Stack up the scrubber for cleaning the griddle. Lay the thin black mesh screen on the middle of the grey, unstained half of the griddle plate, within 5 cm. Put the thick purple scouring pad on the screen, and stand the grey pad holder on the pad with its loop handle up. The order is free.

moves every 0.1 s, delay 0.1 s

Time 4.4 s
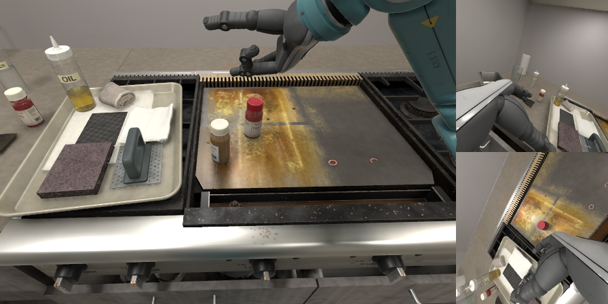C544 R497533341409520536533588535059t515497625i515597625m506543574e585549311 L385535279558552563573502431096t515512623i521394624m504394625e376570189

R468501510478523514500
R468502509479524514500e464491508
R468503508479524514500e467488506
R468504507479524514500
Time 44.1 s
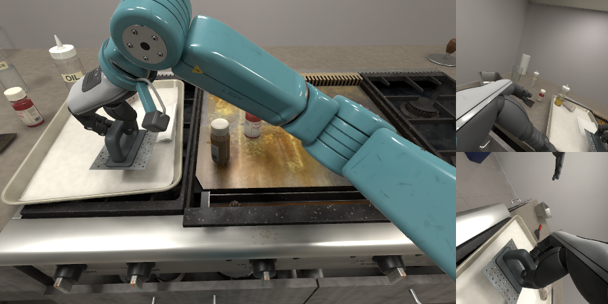C544 R452562330495592538400495499012t515532624i522558625m504561625e540553314 L385535279558552562572502431096t515512623i521394624m504394625e376570189

hold
hold
R508491505500501500500
R517481510
R526470515500502500500
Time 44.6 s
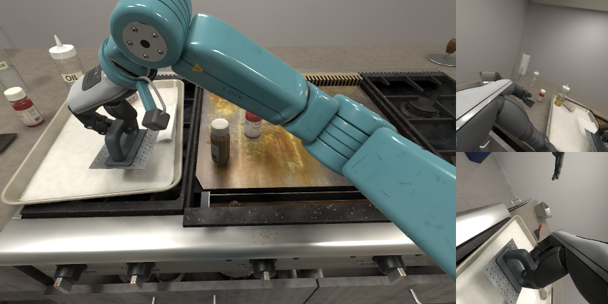C544 R452562330495593538400495499012t515532624i522558625m504561625e541553314 L385535279558552562573502431096t515512623i521394624m504394625e376570189

R532465518500503500500
R537464521500503500500
R541468521500503500500
R545474521500503500500
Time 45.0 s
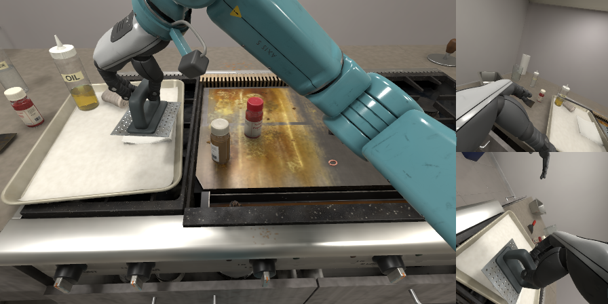C544 R464549337496592538400495503012t515532624i522558625m504561625e548546316 L385535279558552562572502431096t515512623i521394624m504394625e376570189

R547480521500503500500
R550486521500503500500
R551490520500503499500
R552494519500504499500
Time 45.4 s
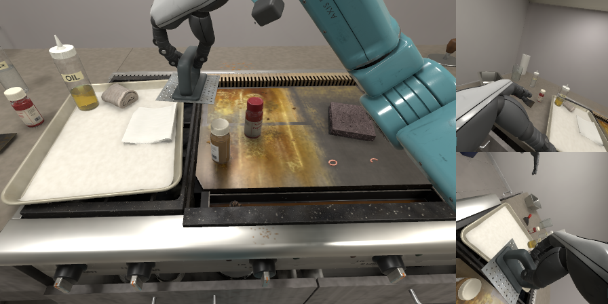C544 R485539346497593538400494507012t515532624i522558625m504561625e561543317 L385535279558552562572502431096t515512623i521394624m504394625e376570189

R552497519500504500500
R552500518500503500500
R553503518500503500500
R553505517500504499500
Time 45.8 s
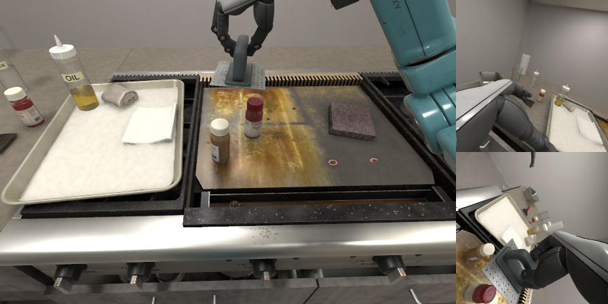C544 R507537354499593538401494512012t515532624i522558625m504561625e576544315 L385535279558552562572502431096t515512623i521394624m504394625e376570189

R553508516500504499500
R552511514500503500500
R552514513499503500500t500518494i499490497m500492497
R551517512499504500500e527512483
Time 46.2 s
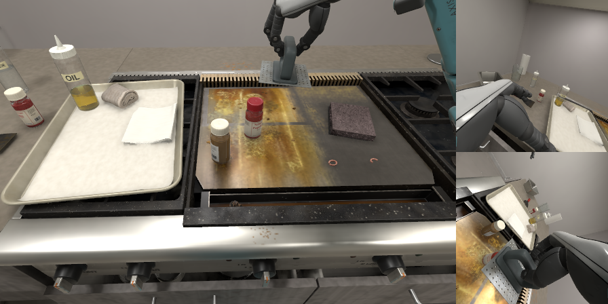C544 R529540361501592538402495517012t515532624i522558624m504561625e590547309 L385535279558552562572502431096t515512623i521394624m504394625e376570189

R550520511500504499500
R550523510500503499500
R550524509500503500500
R549525508500503500500
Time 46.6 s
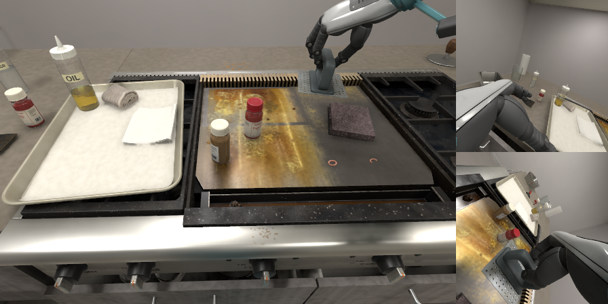C544 R551549365503593537402495521012t515532624i521558625m504561625e602552302 L385535279558552562572502431096t515512623i521394624m504394625e376570189

R547525507500503499500
R543525507500503499500
R537524507500503500500
R527526508
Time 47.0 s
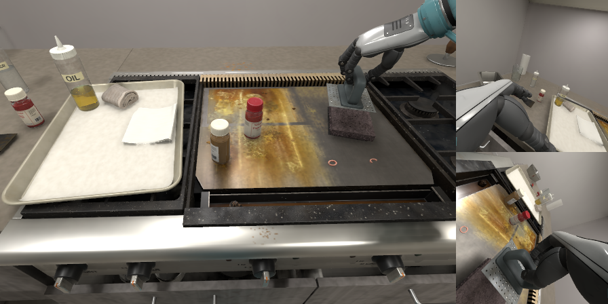C544 R570560369505593537403495525012t515532624i521558625m504561625e611555293 L385535279558552562572502431096t515512623i521394624m504394625e376570189

R518528509
R510526508500501499500
R504521506
R500516503
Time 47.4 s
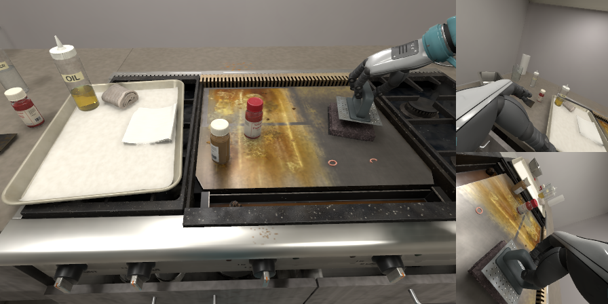C545 R579571372505593537404495527012t515532624i521558625m504561625e613558289 L385535279558552562572502431096t515512623i521394624m504394625e376570189

R499513501
R500508500
hold
hold
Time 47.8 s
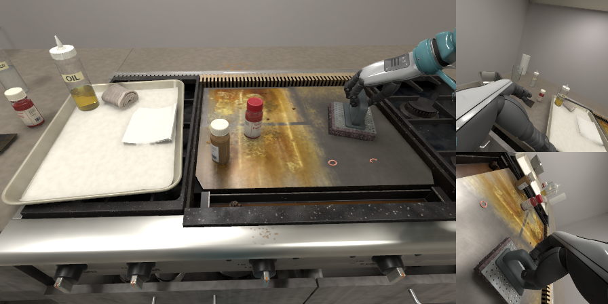C544 R579576373506593537404495528012t515532624i521558625m504561625e614560288 L385535279558552562572502431096t515512623i521394624m504394625e376570189

hold
Rt500509497i499495498m501496498
Rt501500500i500500501m500499500
Rt500499500i500501500m500501500
Rt500499500i500502500m500502500
Rt500498500i500502499m500502500
Rt500498500i500503500m500503500
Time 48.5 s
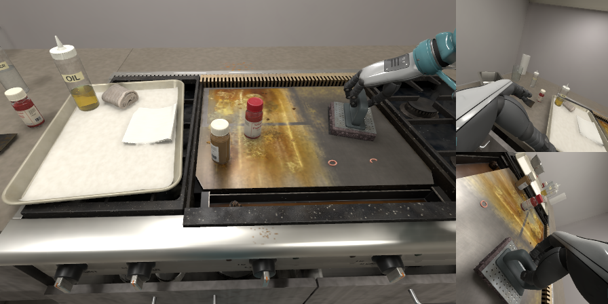C544 R579576373506593537404495528016t515530624i521559625m504562625e614560288 L385535279558552562573502431096t515512623i521394624m504394625e376570189

Rt500492500i500510500m500508500
Rt500487500i500515500m500513500
Rt500483500i500518500m500516500
Rt500489500i500513500m500512500
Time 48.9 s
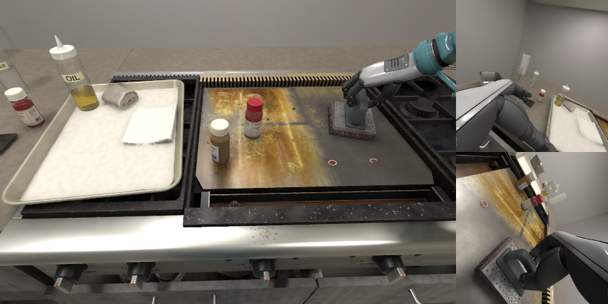C544 R579576373506593537404495528026t515526624i521566625m504567625e614560288 L385535279558552562573502431096t515512623i521394624m504394625e376570189

Rt500494500
hold
hold
hold
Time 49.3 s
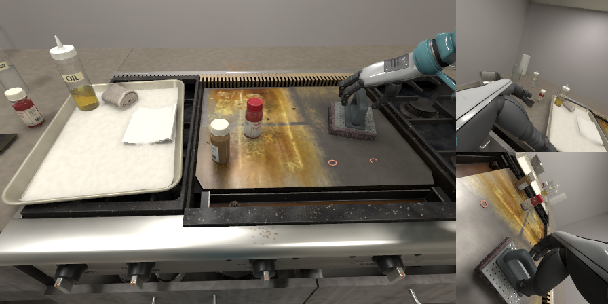C544 R579576373506593537404495528055t515512624i521581625m504582625e614560288 L385535279558552562573502431096t515512623i521394624m504394625e376570189

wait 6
R500495498
R499485496
R499476493
R498473490
R497473485
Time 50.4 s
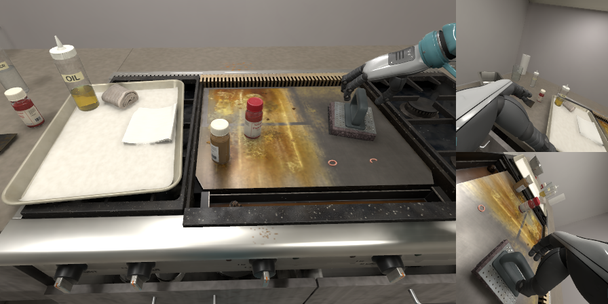C544 R579571371506593537404495528055t515512624i521581625m504582625e614558288 L385535279558552562573502431096t515512623i521394624m504394625e376570189

R496473479
R496473473
R495473468
R496477470
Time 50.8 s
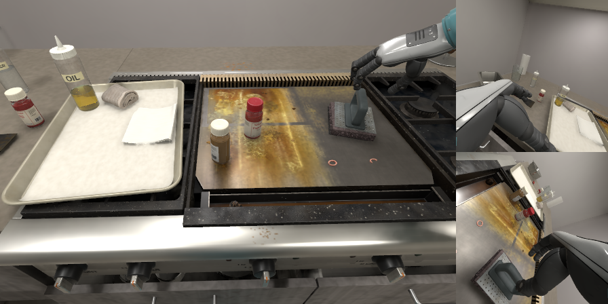C544 R578560363506593537404495528055t515512624i521581625m504582625e618553285 L385535279558552562572502431096t515512623i521394624m504394625e376570189

R497482476e508494490
R498489485
hold
R500499499
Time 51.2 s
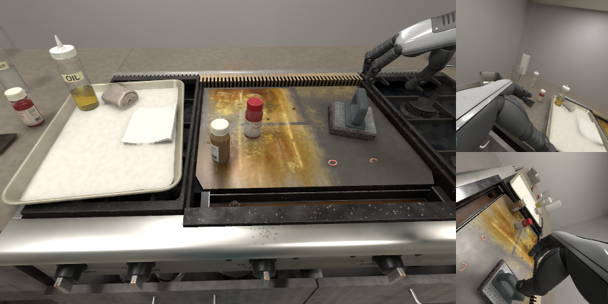C544 R576552353506593537404495528055t515512624i521581625m504582625e622550281 L385535279558552562572502431096t515512623i521394624m504394625e376570189

hold
hold
hold
hold
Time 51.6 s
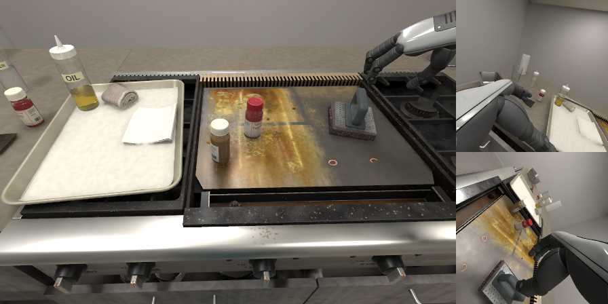C544 R576551352506593537404495528055t515512624i521581625m504582625e622550281 L385535279558552562572502431096t515512623i521394624m504394625e376570189

hold
hold
hold
hold
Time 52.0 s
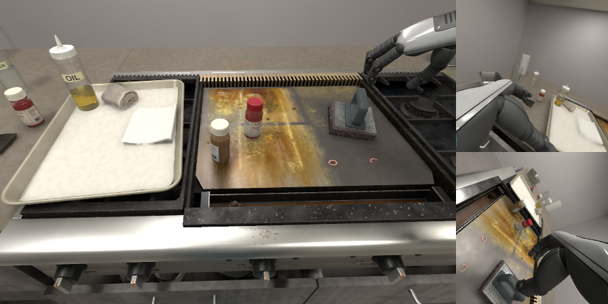C544 R576551352506593537404495528055t515512624i521581625m504582625e621550281 L385535279558552562572502431096t515512623i521394624m504394625e376570189

done
